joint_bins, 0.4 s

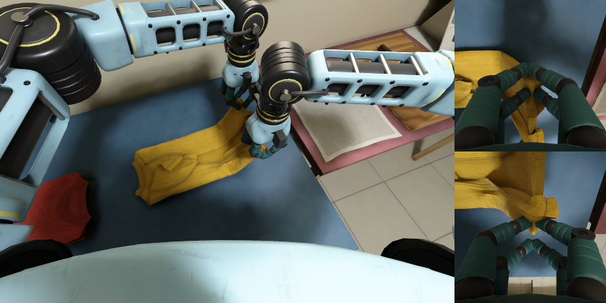R joints 88 38 -90 124 -92 90 -24, 354 -84 882, 0 0 -100, 34 -94 0, 1, tips 19 -5 128, 19 12 128, -19 8 130, -19 -1 130. L joints 96 4 -101 69 -81 82 -7, 507 -32 881, 0 0 -100, 34 -94 0, 0, tips 19 2 131, 19 -7 133, -19 -6 129, -19 11 129. Torso joints 628. Base. Head 0 62. Camera 119 -1 1309, 47 0 -88, 0 -100 0

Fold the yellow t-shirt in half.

132 108 134 123 135 133 143 0 128 128 128 128 128 128 128 128 128 128 128 128 137 151 127 157 132 129 133 0 128 128 128 128 128 128 128 128 128 128 128 128 129 128 128 128 128 128
